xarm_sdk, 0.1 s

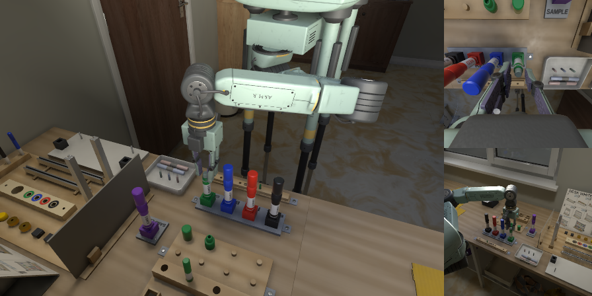R 629 23 876, 0 0 -100, 21 -98 0, 27. Base. Camera 1020 357 1355, -64 -46 -62, -57 82 -2
arm.set_servo_cartesian([628.9, 23.2, 875.6, 179.9, -0.1, 12.0])
arm.set_gripper_position(192)
base.move(0.0, 0.0, 0.0)

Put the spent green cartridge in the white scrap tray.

arm.set_servo_cartesian([629.0, 23.3, 875.7, 179.9, 0.0, 12.0])
arm.set_gripper_position(1)
